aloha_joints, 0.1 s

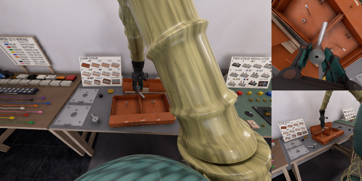R joints 142 -13 -11 111 29 -36 -40, 700 -227 164, 0 0 -100, -26 97 0, 40. Torso joints 679. Base. Head -18 43. Camera 130 -26 693, 70 -23 -68, -31 -95 0
[2.476, -0.227, -0.190, 1.931, 0.512, -0.631, -0.698, 0.36, 0.679, 0.000, 0.000, 0.000, -0.313, 0.744]

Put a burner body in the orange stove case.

[2.495, -0.216, -0.214, 1.976, 0.532, -0.616, -0.665, 0.27, 0.679, 0.000, 0.000, 0.000, -0.312, 0.744]
